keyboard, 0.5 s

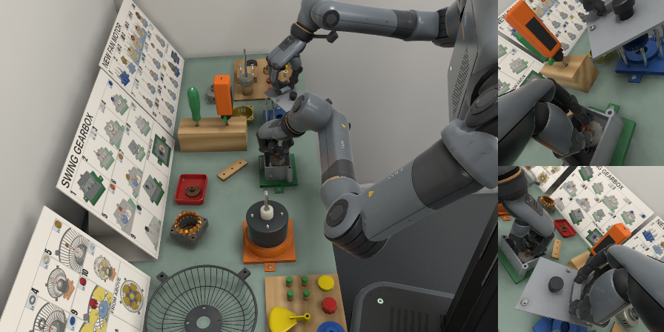R 53 770 1090, 2 100 -5, -93 0 -38, 11, tips 16 28 123, 26 69 125, 6 42 118, -14 43 57. L 21 870 935, 0 100 1, 83 1 -56, 1, tips 16 -33 123, 24 -58 125, 6 -44 68, -13 -42 60. Base. Camera 933, -4 70 71, 100 6 0

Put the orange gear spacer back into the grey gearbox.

R> x11 thumb 1 0 0 L> z8 thumb -1 6 1 index 0 -8 1 middle 0 0 3 ring 0 1 3
